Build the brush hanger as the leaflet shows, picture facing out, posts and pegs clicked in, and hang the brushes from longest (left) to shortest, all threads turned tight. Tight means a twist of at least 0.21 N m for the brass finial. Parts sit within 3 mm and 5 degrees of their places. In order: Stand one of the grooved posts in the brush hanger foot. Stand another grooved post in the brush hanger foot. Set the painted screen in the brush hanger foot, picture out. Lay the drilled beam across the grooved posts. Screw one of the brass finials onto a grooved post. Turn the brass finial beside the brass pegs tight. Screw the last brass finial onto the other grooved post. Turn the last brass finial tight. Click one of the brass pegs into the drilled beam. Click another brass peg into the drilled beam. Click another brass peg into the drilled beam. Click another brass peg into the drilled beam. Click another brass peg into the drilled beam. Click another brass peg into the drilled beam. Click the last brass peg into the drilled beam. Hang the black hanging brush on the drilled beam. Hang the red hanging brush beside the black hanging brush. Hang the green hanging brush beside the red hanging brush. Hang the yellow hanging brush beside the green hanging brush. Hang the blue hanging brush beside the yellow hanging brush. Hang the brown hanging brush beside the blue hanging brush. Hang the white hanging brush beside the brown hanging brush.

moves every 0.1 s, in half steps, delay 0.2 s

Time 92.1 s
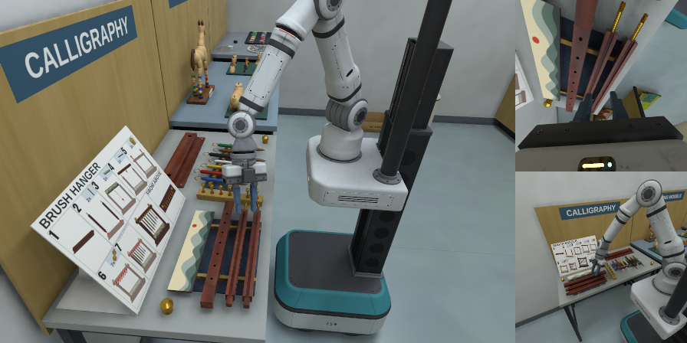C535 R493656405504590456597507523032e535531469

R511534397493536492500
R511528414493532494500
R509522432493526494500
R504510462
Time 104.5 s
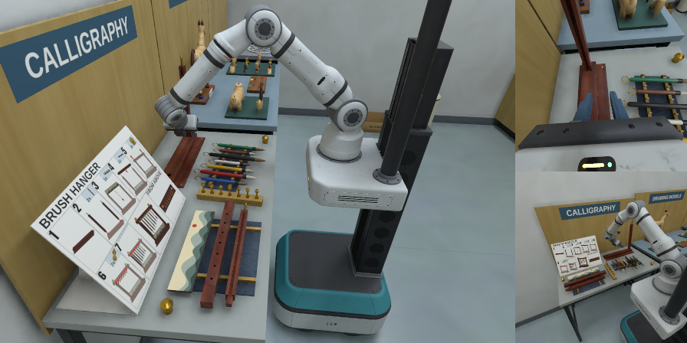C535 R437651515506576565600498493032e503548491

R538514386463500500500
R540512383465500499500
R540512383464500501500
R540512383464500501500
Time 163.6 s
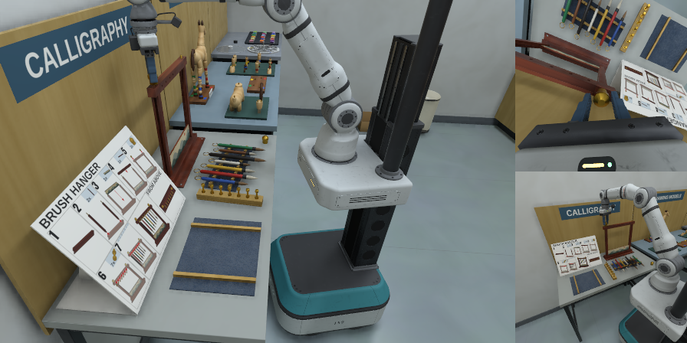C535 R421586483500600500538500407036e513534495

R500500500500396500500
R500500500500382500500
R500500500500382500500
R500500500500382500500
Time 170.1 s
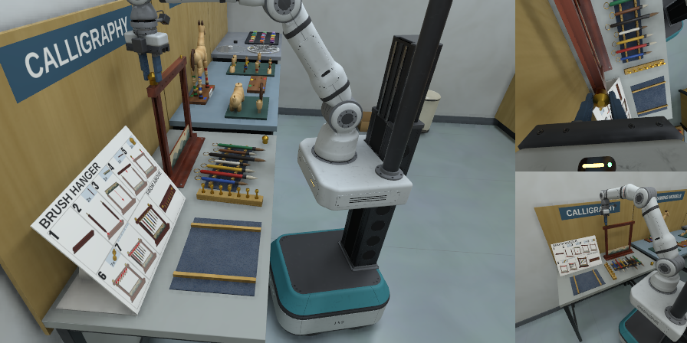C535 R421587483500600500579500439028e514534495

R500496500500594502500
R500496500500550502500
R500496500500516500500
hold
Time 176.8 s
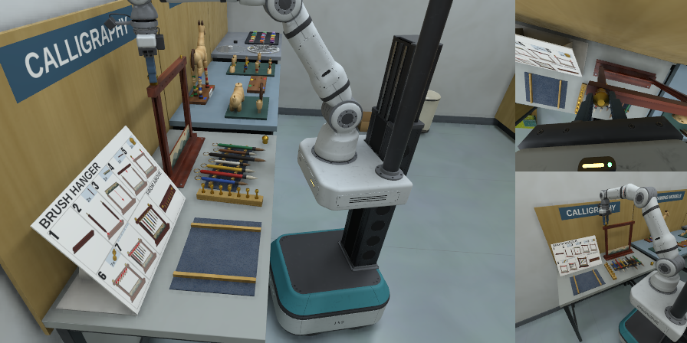C535 R422586483499600500506500600028e514533495

R498498500498618500500
R500498500498618500500
R500498500498620500500
R500498500498620500500
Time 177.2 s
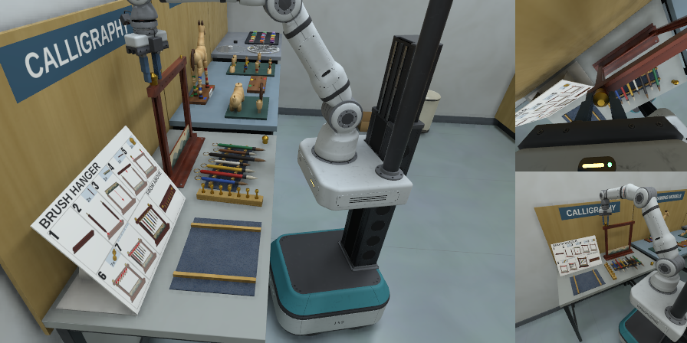C535 R421586483500600501570500571028e514534494

R500498502498620500500
R500498502500620502500
R500498502500620502500
R500498502500618500500
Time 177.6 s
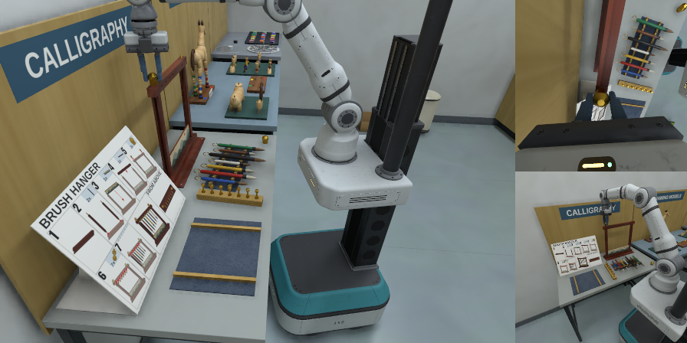C535 R421587483500600500599500486028e514534495

R500498502500618500500
R500498500500620500500
R500498500500596500500
R500498500500550500500
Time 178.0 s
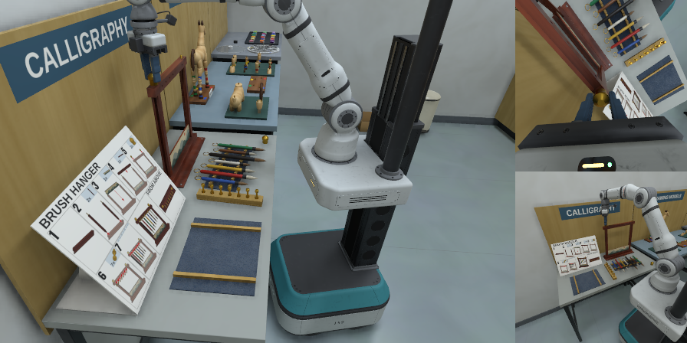C535 R421587483500600500566500425028e514534495

hold
R500496500500502500500
hold
hold
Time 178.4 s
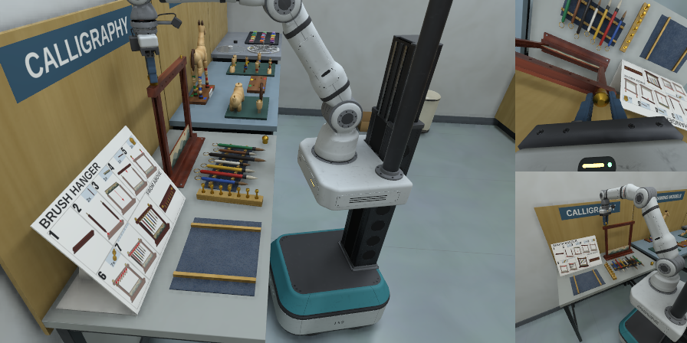C535 R421587483500600500538500407028e514534495

R500496502500500500510
R500496502500500500508
hold
hold
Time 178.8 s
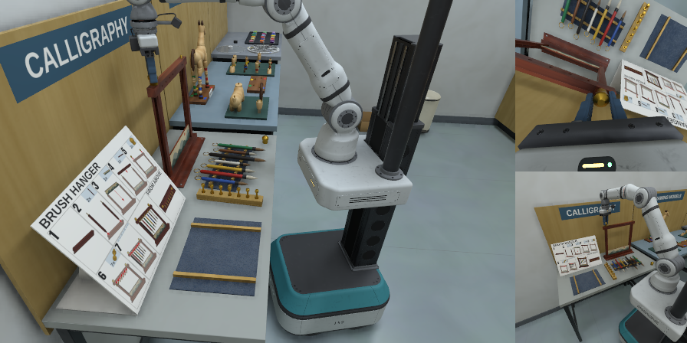C535 R421586483500600500537500407038e514534495

R502502498500492500500
R502502500500454500500
R502500500500412500500
R500500500500386500500
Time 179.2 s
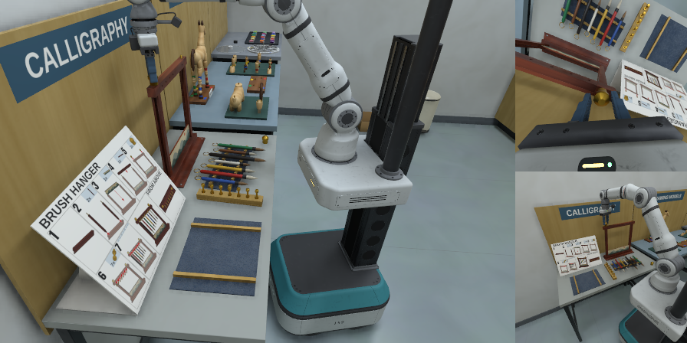C535 R421586483500600500547500412036e514534495

R500500500500382500500
R500500500500380502500
R500498500500380502500
R500498500500380500500
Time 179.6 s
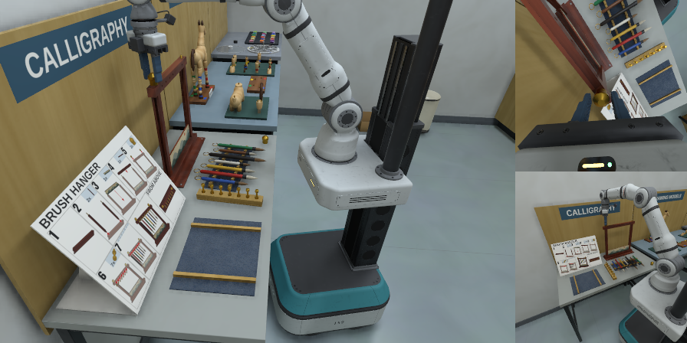C535 R421586483500600500596500472036e514534495

R500498500500382500500
R500500500500382500500
R502500500500382500500
R500500500502380500500
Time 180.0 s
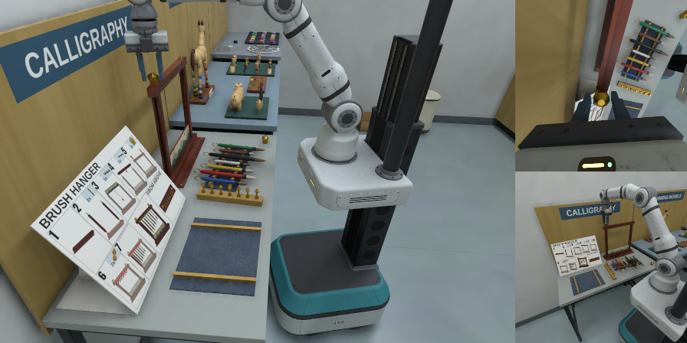C535 R421586483499600500590501543036e514533495

R500500500502380500500
R500500500500380500500
R502498500500382500500
R500500500500382500500
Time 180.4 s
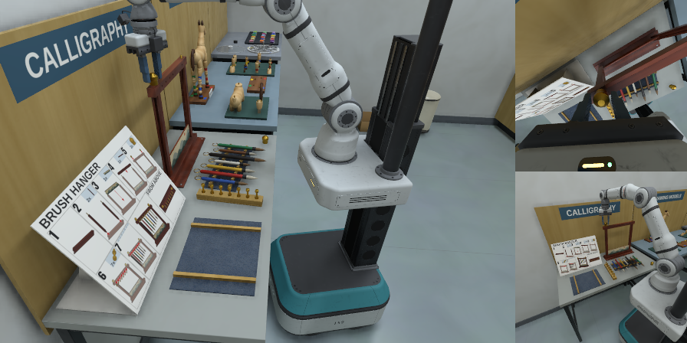C535 R421586483500600500530500595036e514534495

R500500500500382500500
R500500500500380500500
R500498502500380502500
R500498500500380502500
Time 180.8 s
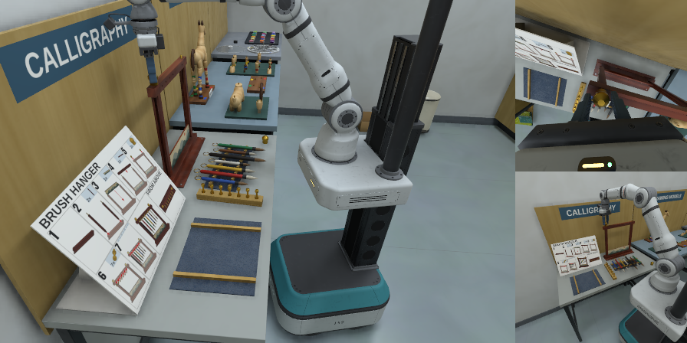C535 R421586483500600500451500587036e514534495

R502500500500382500500
R500500500502382500500
R500500500500382500500
R500498500500380500500
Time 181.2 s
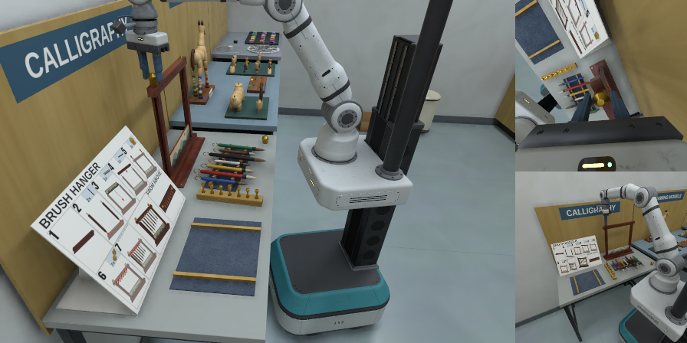C535 R421586483500600500401500513036e514534495

R500500500500380500500
R500500500500380502500
R502500500500382502500
R502498502500382500500
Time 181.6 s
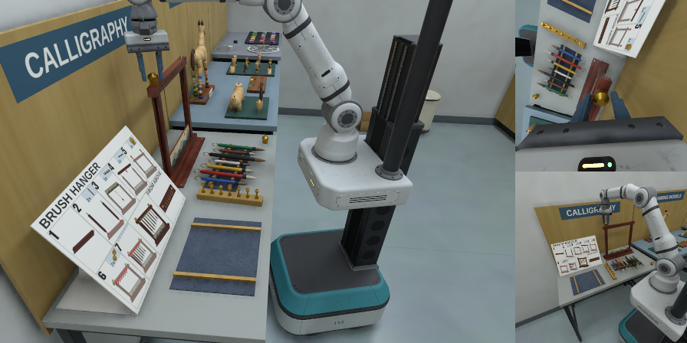C535 R421586483500600500417500444036e514534495

R500500500500388500500
R498500500500426500500
hold
hold
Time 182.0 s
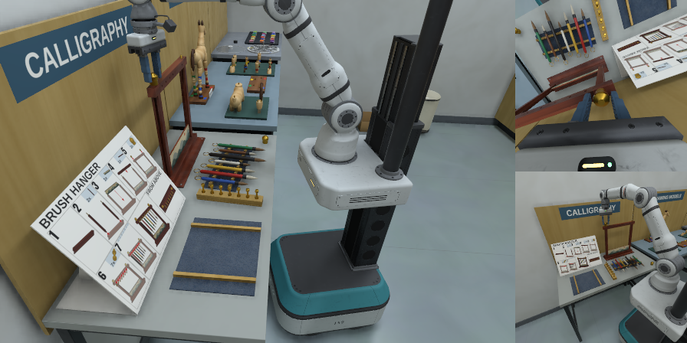C535 R421586483500600500484500401036e514534495

R502500500500500500500
hold
hold
hold
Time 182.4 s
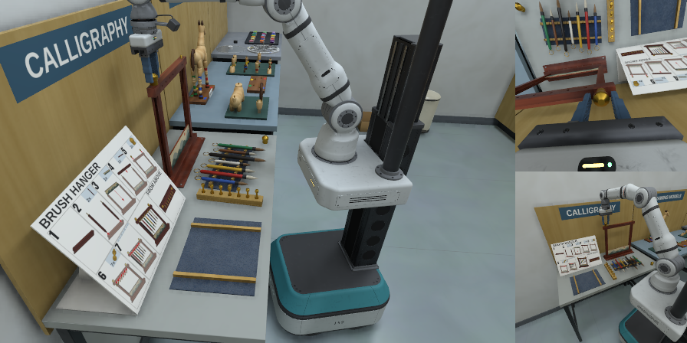C535 R421586483500600500486500401036e514534495

R500500500500500500463
hold
hold
hold
R500498500500508500500
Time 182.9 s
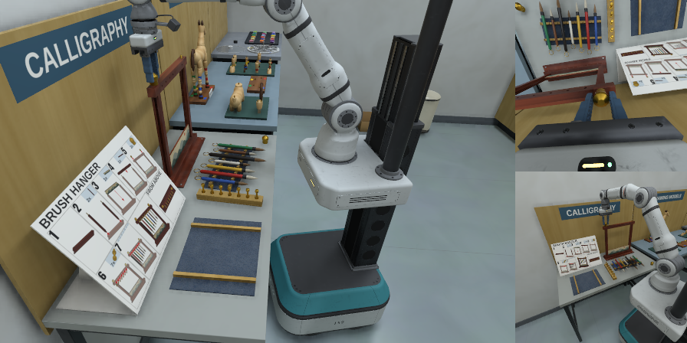C535 R421586483500600500486500401029e514534495

R500498500500546500500
R500498500500588500500
R500498500500612500500
R500498500500618500500
